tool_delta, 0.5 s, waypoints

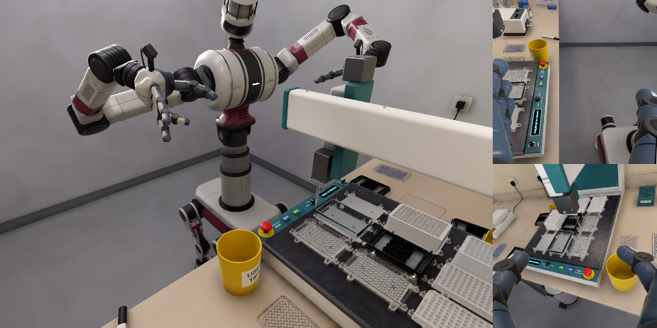R -111 161 571, 87 36 -33, -43 24 -87, 94, tips 0 -59 145, 23 98 133, 0 52 146, -23 98 133. L 300 176 908, -77 33 -54, -56 3 83, 126, tips 0 76 145, 23 -74 147, 0 -74 147, -23 -74 147. Camera 566, 0 47 88, 100 1 0

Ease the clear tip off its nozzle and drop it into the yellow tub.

R467498577491500494465t500514500i500504496m500477500r500504496 L500500500
